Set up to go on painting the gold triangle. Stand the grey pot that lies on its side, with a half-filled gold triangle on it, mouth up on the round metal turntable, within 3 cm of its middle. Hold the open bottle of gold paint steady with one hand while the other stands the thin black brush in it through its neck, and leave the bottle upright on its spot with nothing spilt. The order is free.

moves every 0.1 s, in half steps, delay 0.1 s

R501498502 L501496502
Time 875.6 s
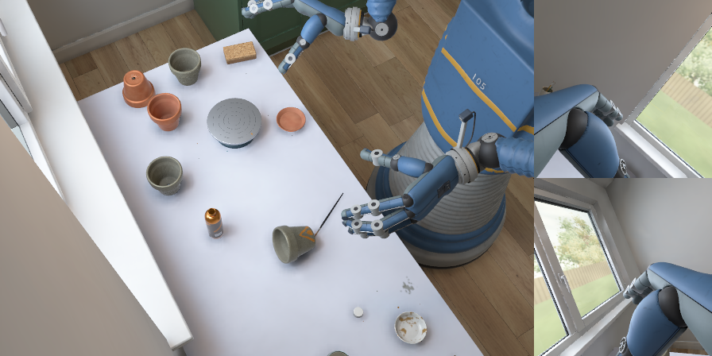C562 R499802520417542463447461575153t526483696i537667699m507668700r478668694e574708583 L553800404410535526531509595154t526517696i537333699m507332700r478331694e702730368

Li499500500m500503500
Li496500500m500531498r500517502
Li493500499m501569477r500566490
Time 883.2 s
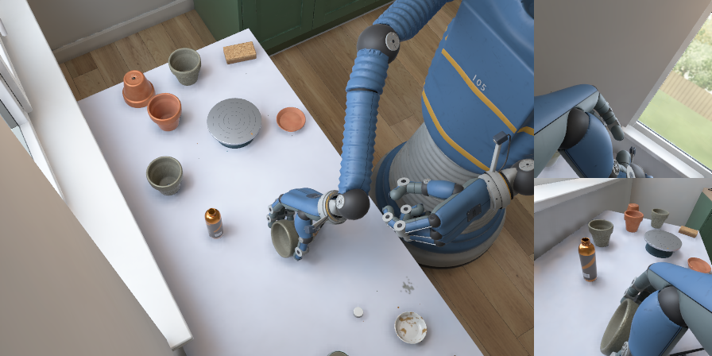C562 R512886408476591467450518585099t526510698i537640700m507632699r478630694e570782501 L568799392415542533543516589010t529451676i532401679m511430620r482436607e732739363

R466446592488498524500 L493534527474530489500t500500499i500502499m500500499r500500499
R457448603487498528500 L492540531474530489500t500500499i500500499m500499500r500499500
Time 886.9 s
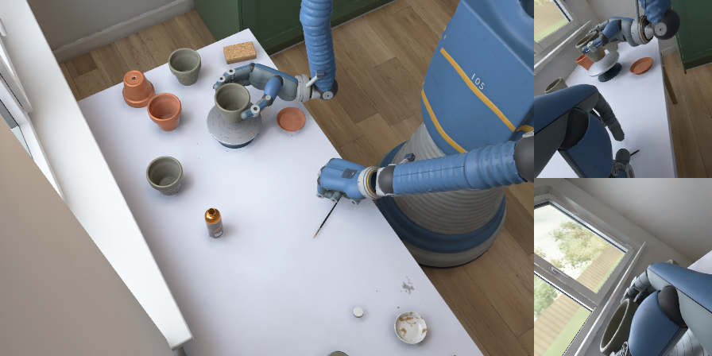C562 R472865513427495432432493573099t527510698i537640699m507632699r478630694e538775555 L554898448500600500584500445007t530448676i532401679m511430620r482435607e638745394

hold
Rt501523499i499485500
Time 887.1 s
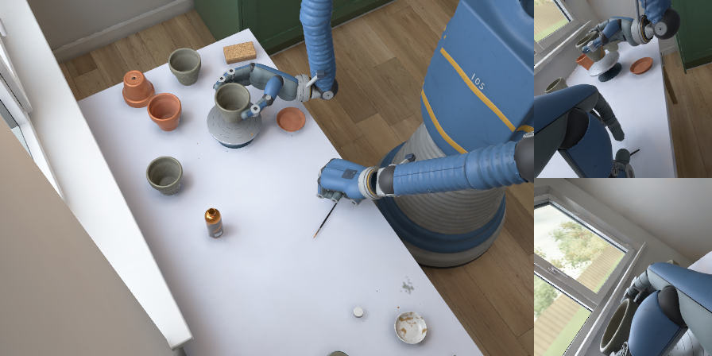C562 R472865513427495432432493573099t527510698i537640699m507632699r478630694e538775555 L555898447500600500584500445007t530448676i532401679m511430620r482435607e638745393

hold
hold
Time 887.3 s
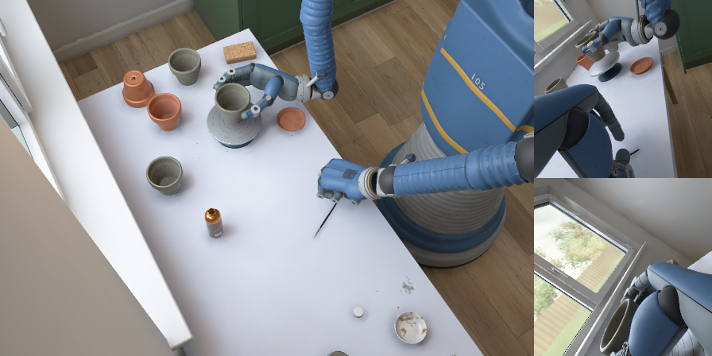C562 R472865512427495432432493573099t526510698i536640699m507632699r478630694e538775555 L555898447500600500584500445007t530448676i532401679m511430620r482435607e638745393

R502502500499500498500 L502508499
R502508499 L502520499
R502520499497500495500 L503534497
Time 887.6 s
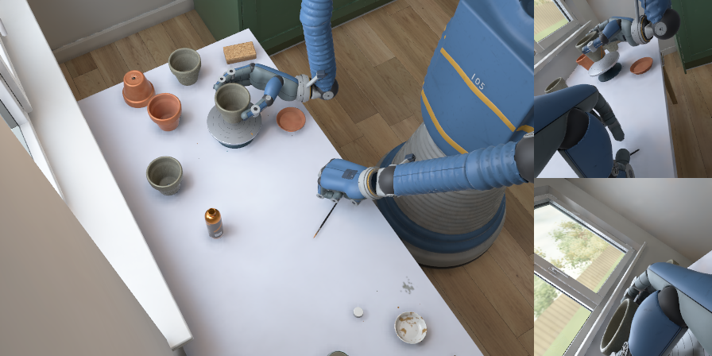C562 R472865512427495432432493573099t526510698i536640699m507632699r478630694e538775555 L555898447500600500584500445007t530448676i532401679m511430620r482435607e638745393

R503526497497500495500 L503538497
R502528499497500495500 L503536497
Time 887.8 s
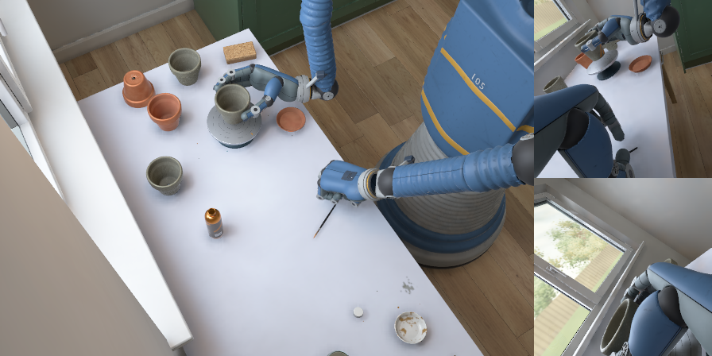C562 R472867512427495432432494573099t526510698i536640699m507632699r478630694e538776555 L555901447501600500584500445007t530448676i532401679m511430620r482435607e637748393

R502522499 L504528499
R502514500 L504520501
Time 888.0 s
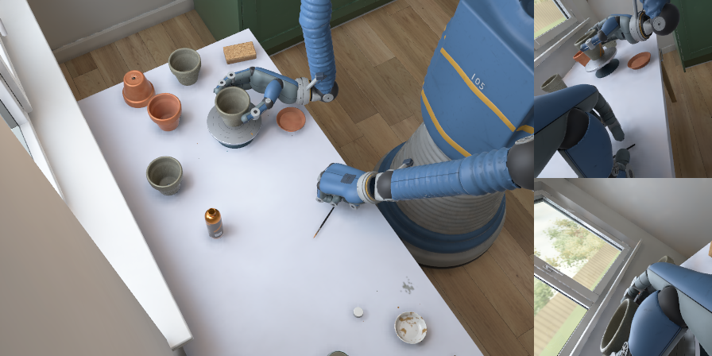C562 R472870512427496432432496573099t526510698i536640699m507632699r478630694e537779555 L555905447501600500584499445007t530448676i532401679m511430620r482435607e636751393

R502508500 L504512501
hold
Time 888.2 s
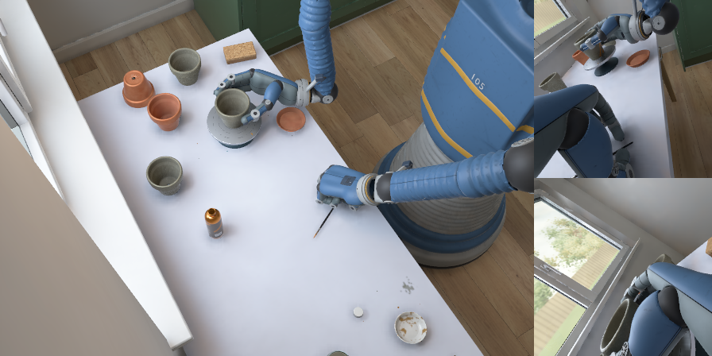C562 R472872512427496432432497573099t526510698i536640699m507632699r478630694e537780555 L555907447500600500584500445006t530448676i532402678m511430620r482435607e635752392

hold
L506506500
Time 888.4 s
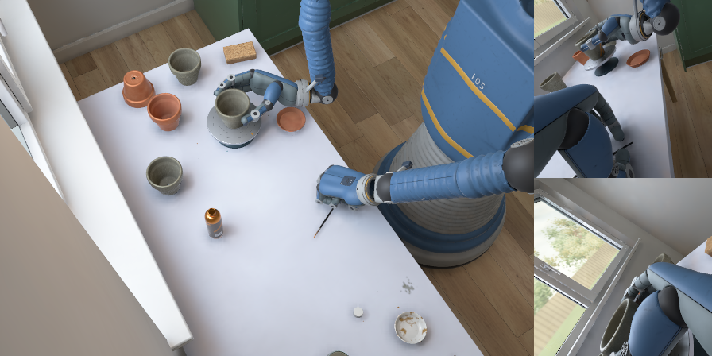C562 R472872512427496432432497573099t527510698i536640699m507632699r478630694e537781555 L554907447500600500584500445006t530448676i532402678m511430620r482435607e635753392

hold
hold
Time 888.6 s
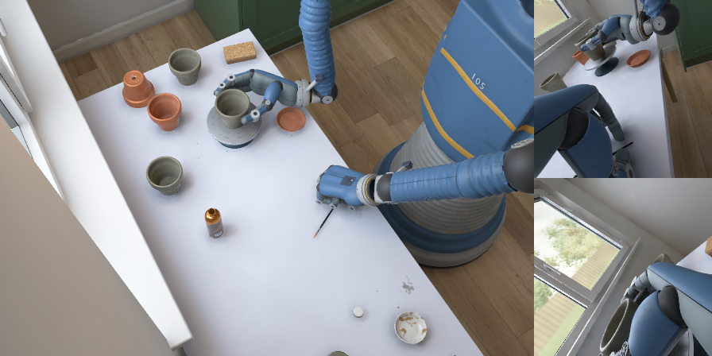C562 R472872512427496432432497573099t527510698i537640699m507632699r478630694e537781555 L554907447500600501584501445006t530448676i532402677m511430620r482435607e635753392

Rt500512500i500492500m500496499 Lt500496500i500503501
Rt499500500i499500500m500499500
Rt500499500i500502500m500502500r500502500 Lt500496500i500503501
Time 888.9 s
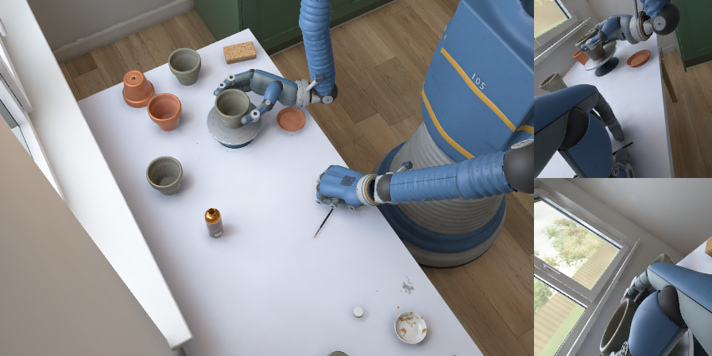C562 R472872512427496432432497573100t527510698i537640699m507632699r478630694e537781555 L554907447500600501584501446005t530447676i532403677m511430620r482435607e635753392

R504498499t500498500i500503500m500503500r500503500 Lt500497500i500503501
R504498499t500497500i500504500m500504500r500505500 Lt500497500i500503501
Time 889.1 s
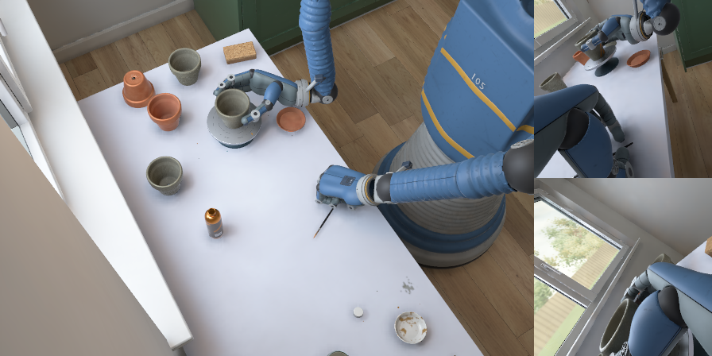C562 R472872512427496432432497573102t527508698i536641699m507633699r478631694e537781555 L554907447500600501584501446001t530445676i532405677m511430620r482435607e635753392

Rt499493500i500507500m500512500r500512500 Lt500497500i500503501
Rt499491500i500508500m500515500r500517500 Lt500497500i500503501
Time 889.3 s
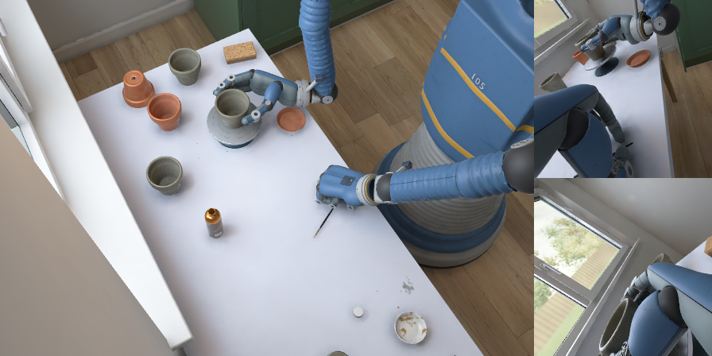C562 R472872512427496432432497573106t527507698i537643699m507635699r478633694e537781555 L554907447500600501584501446000t530443676i533407677m511430620r482435607e635753392

Rt499494500i500504500 Lt500496500i500503501
Rt500498500 Lt500496500i500503501
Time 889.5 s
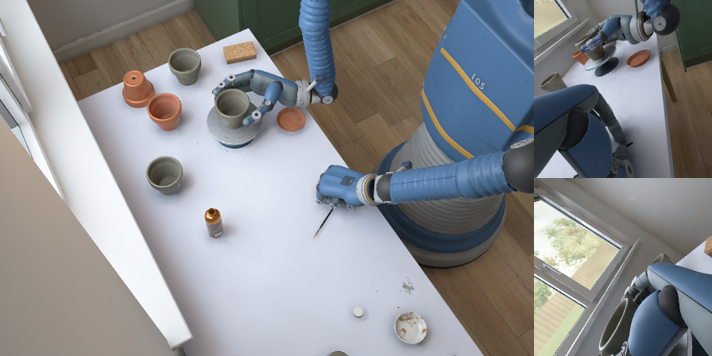C562 R472873512427496432432497573119t526502698i537649699m507644699r478643694e537781555 L554907447500600501584500446000t530441676i533408677m511430620r482435607e635753392

Lt500496500i500503502
Lt500496500i500503502
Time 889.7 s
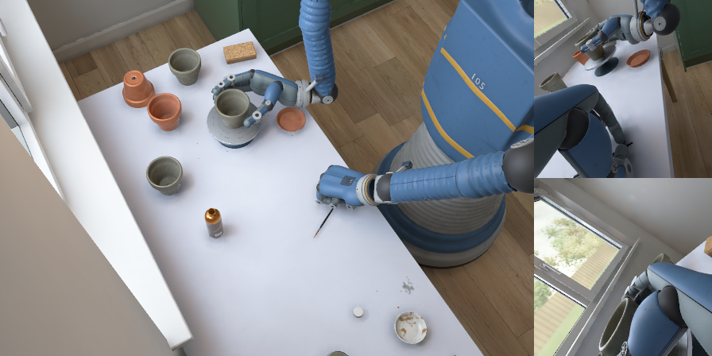C562 R472873512427496432432497573124t526499698i537650699m507649699r478650694e537781555 L554907447500600501584500446000t530439676i533410677m511430620r482435607e635753392

Lt500496500i500503501
Lt500500499i500499500
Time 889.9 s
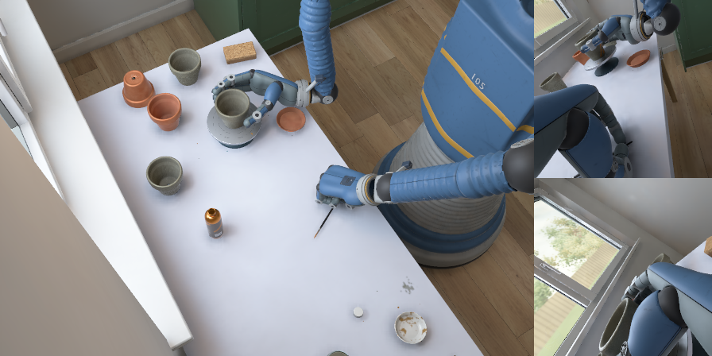C562 R472872512427496432432497573124t526500698i537650699m507649699r478650694e537781555 L554907447500600501584500446000t530437676i533412678m511430620r482435607e635753392

Lt500498498i500502499m500500497r500500497
R506494501 L507504498t500497498i500503499m500501495r500500495
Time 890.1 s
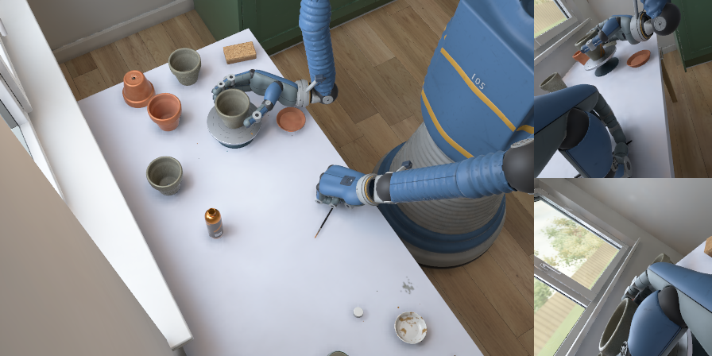C562 R472872512427496432432497573124t526500698i537650699m507650699r478650694e537781555 L554907447500600501584500446000t530436676i533412678m511430620r482435607e635753392

R509494506 L504498499m500501495r500500495
R519490515 L504490499m500500495r500500495
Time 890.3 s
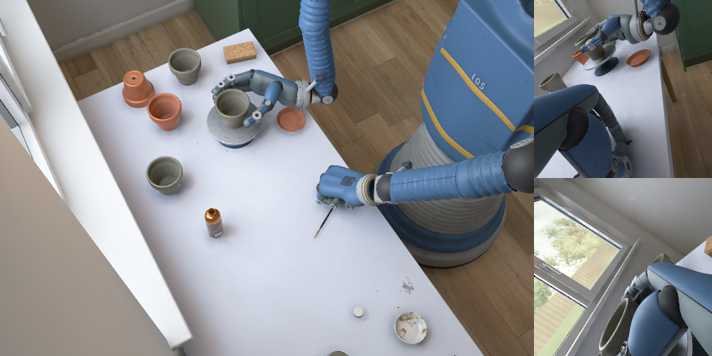C562 R472872512427496432432497573124t526500698i537650699m507650699r478650694e537781555 L554907447500600501584500446000t530436675i534413677m511430617r482435604e635753392

R528488526 L502482499m500500495r500500495
R542482538 L502472499m500500495r500499495
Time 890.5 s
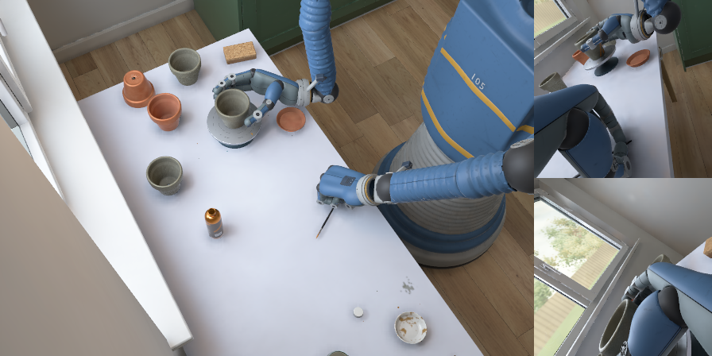C562 R473872513427496432432497573124t526500698i537650699m507650699r478650694e537780555 L554907447500600500584500445000t530435675i534414677m511431614r482435601e635753392

R552476548500498500500 L500462498m500500495r500499496
R562466557502496499500 L502448500m500500495r500499496
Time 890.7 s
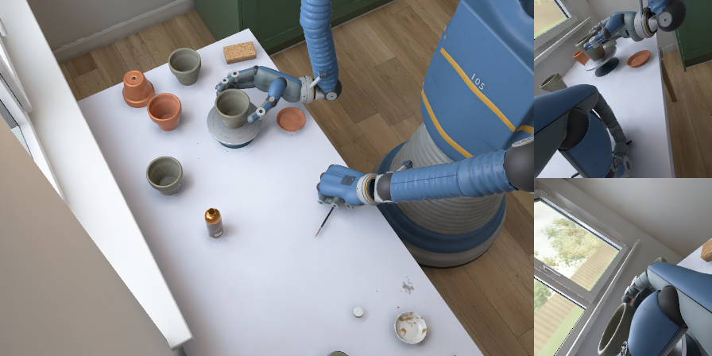C562 R476871516427497432432497573124t526500698i537650699m507650699r478650694e537779556 L554905447500600500584500445000t530435675i534414677m511430611r482435598e636751393

R568454565505490497500e502456525 L500430500m500500496r500499497
R569444569509484496500e507434522 L500412500m500499497r500498497
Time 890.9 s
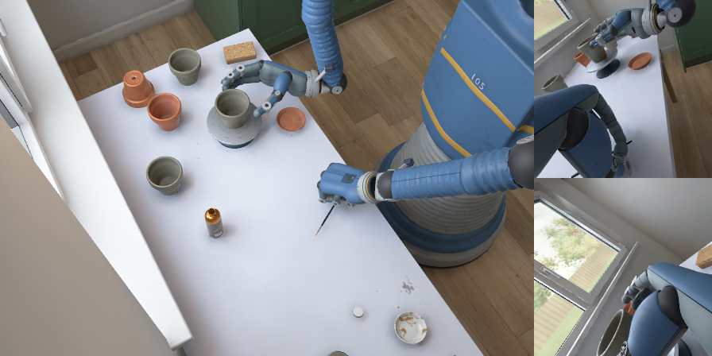C562 R481869520427498431432497573124t526500698i537650699m507650699r478650694e536777559 L555902447500600500584500445000t530435675i534414677m511430608r482434595e637749393

R565440568514476495500 L502404499m500498498
R553444557514476495500 L504410501
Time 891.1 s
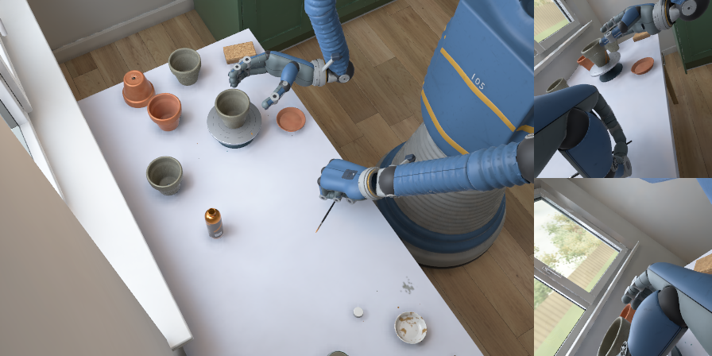C562 R487865526430501429429497570124t526500698i537650699m507650699r478650694e537771561 L554895446500600500584500445000t530435675i534414677m511430606r482433593e640744393

R539456541512480495500 L502426500
R523470524507488498500 L500450500
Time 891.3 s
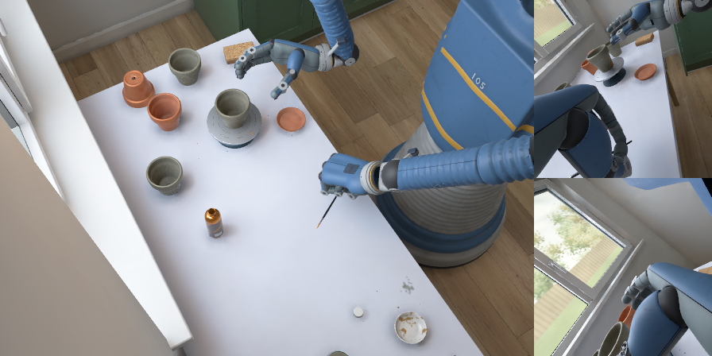C562 R492860531436506423423495564124t526500698i537650699m507650699r478650694e538764563 L554887447500600500584500445000t530435675i534414677m511429604r482432593e644738393

L500474498
R506492501
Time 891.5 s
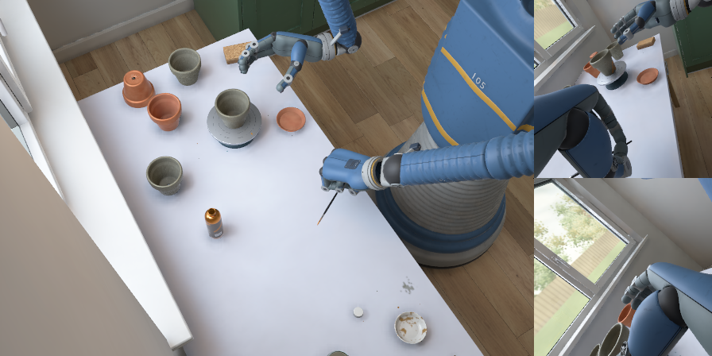C562 R495858534440510420420495560124t526500698i537650699m507650699r478650694e540759564 L554882447500600500584500445000t530435675i534414677m511428604r482432592e646735393

hold
hold
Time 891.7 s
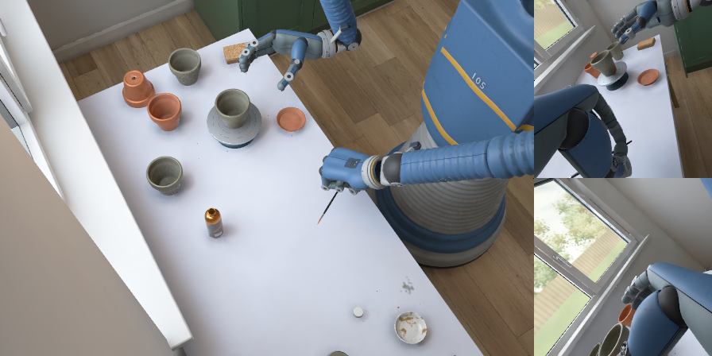C562 R495857534441510420419495559124t526500698i537650699m507650699r478650694e540758564 L554881446500600500584500445000t530435675i534414677m511428604r482432592e646735393

hold
hold
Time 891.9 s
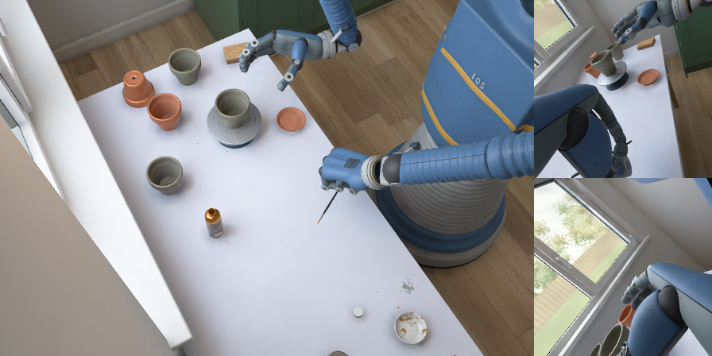C562 R495857534440509420420495559124t526500698i537650699m507650699r478650694e540759564 L554881446500600500584500445000t530435675i534414677m511428604r482432592e647735393

R499488489t500504500i500494500m500495500r500496500 L495488497504498501500t500497499i500502499
R493476478502498500500r500495500 L485478492508494502500t501495498i501504498m500500499
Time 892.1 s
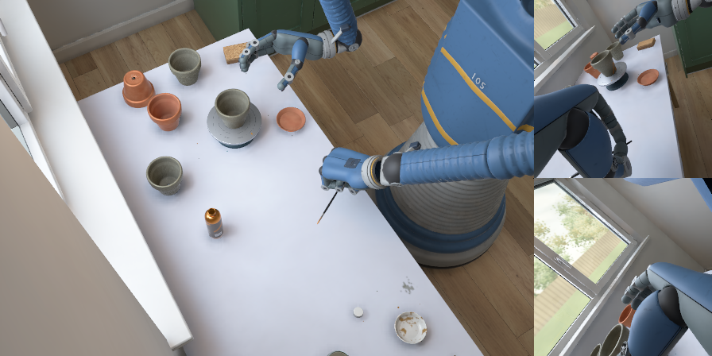C562 R496857534440509420420495560124t526500698i537650699m507650699r478650694e540759564 L554881447500600500584500445000t530435675i534414677m511428604r482432592e647735393

R487456455504496499500t500504500m500495500r500495500 L471460484517488504500i501505498m500500498r500499499
R483440436506494500500t500501500i500498500m500499500 L458444479525484506500r500499498
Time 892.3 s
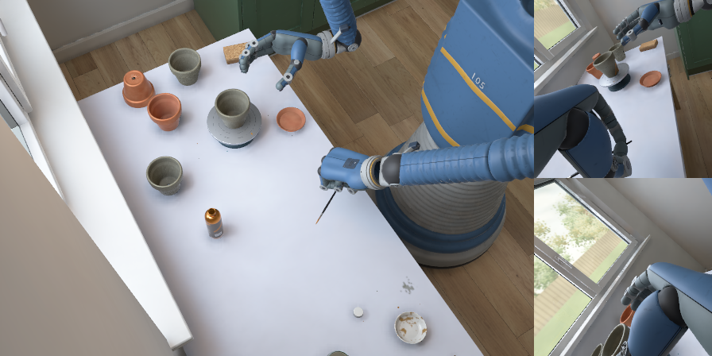C562 R494855532441509420420494559116t527503698i537644699m507645699r478646694e540757564 L552879446500600503585502447000t530434675i534414677m511428604r482432592e647735392

R478424416509492498500t500505500i500497500m500499500e558400467 L445430472533478508500m500500498
R473416404511490499500t500501500i500499500e570390462 L434420469539474510500t501495498
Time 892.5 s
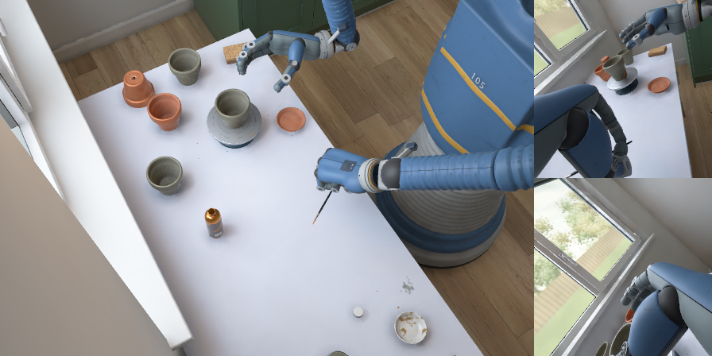C562 R493851527442511419418494557114t527504698i537644699m507645699r478645694e543751562 L548874445498599510587507451000t530434675i534414678m511428602r482431591e651738386

R467414395513488499500t500501500i500501500 L428414467541472510500
R466424390515488500500 L426414467542472513500
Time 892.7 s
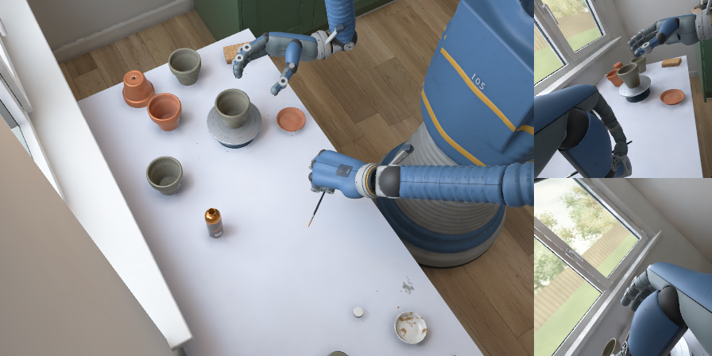C562 R490844518445514418416493554111t527506698i537642699m507644699r478645694e549742559 L542868443495598521590514460000t530434675i534414678m511428602r482431591e655743379

R464440383515488498500 L426418467542472513500
R463456377515490498500 L428424467542472513500
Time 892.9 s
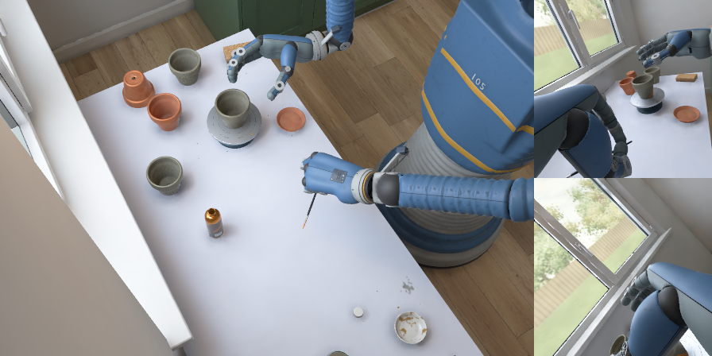C562 R487838508448517416414491551112t527506698i537644699m507644699r478645694e555733556 L535860441490594531593520469000t530434675i534414678m511428602r482431591e658749373

R461474372515488498500e544476443 L427430469542472513500
R461492372515488500500e529498435 L427434469544470513500
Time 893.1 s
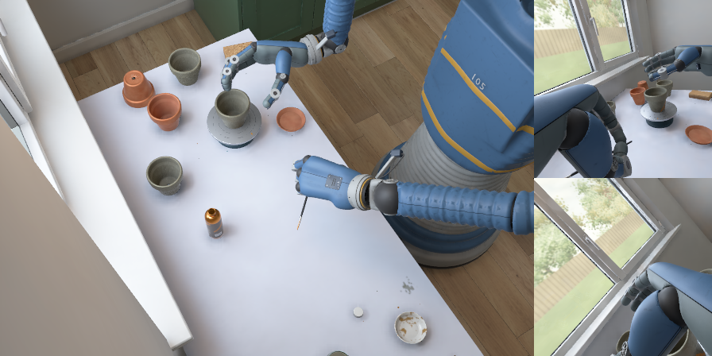C562 R483835497452521415412490547112t527506698i537644699m507644699r478645694e560728553 L528853439485590541594526479000t530434675i534414678m511428602r482431591e661756369

R461514377515488500500e515522432 L427438471544470513500
R463534379515490498500e503540431 L427442471544470513500
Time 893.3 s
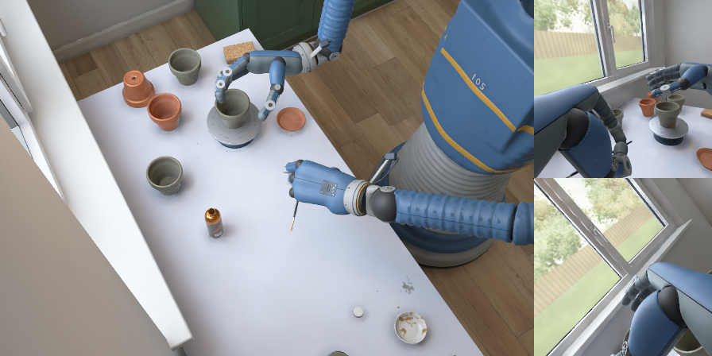C562 R480835486455524414411488543112t527506698i537644699m507644699r478645694e563727548 L521848437478583551595530490000t530434675i534414678m511428602r482431591e662762365

R466552384513490497500e493558430 L428444473542470513500
R467566388513490497500e485572430 L428448473542470513500
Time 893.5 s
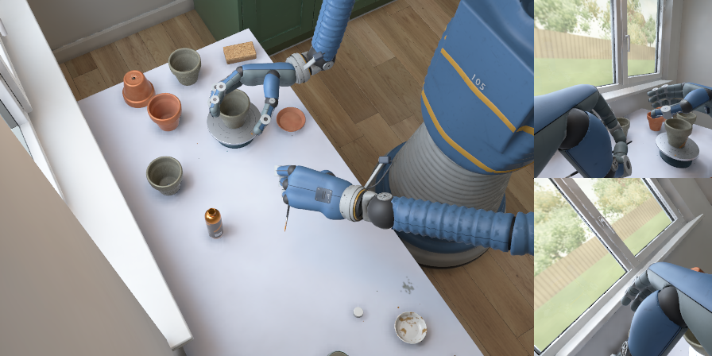C562 R476838476459528413409487539112t527506698i537644699m507644699r478645694e564729543 L515842435472576559594533502000t530434675i534414678m511428602r482431591e663769363

R469578397513490499500e481584431 L430452476542470513500
R469586403513492499500e478594432 L427458477542470515500
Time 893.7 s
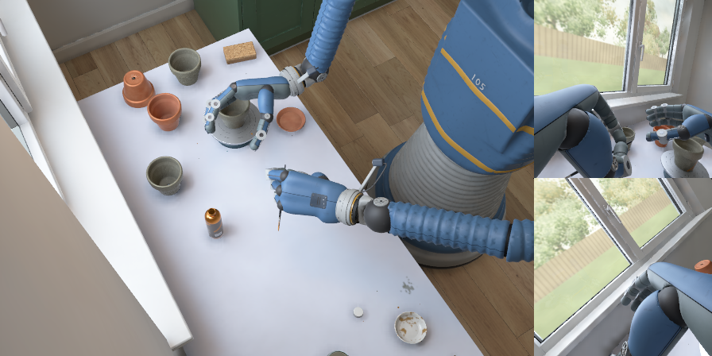C562 R473844466462531413407486535112t527506698i537644699m507644699r478645694e563733538 L508838432465568564593535514000t530434675i534414678m511428601r482431591e662776361

R471594410511492499500e477602436 L427462479542470515500
R474602415511494499500 L427466479542470513500
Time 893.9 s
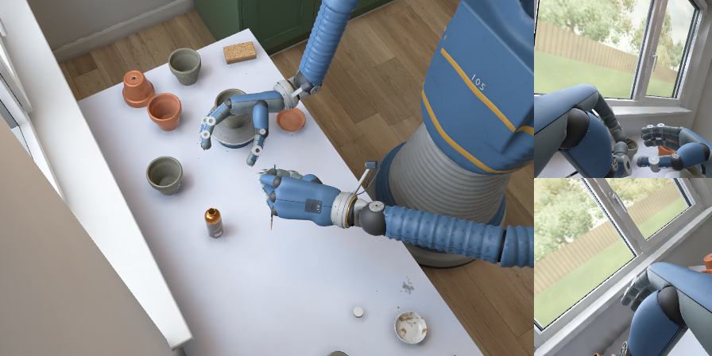C562 R470852457465534413406485532112t527506698i537644699m507644699r478645694e561740533 L501834430457559569590535526000t530434675i534414678m511428601r482431591e661783361

R475608419509494498500 L429468480542470513500
R479610422511496499500 L428470482542470513500
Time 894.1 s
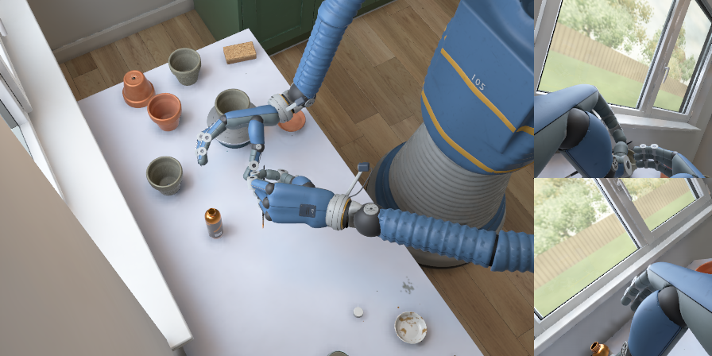C562 R468861449468537413405485529112t527506698i537644699m507644699r478645694e559748528 L494830428450549571586534537000t530434675i534414678m511428601r482431591e660791361

R479602431508496500500 L428474484544470513500
R482588440508496500500 L427476485544470513500
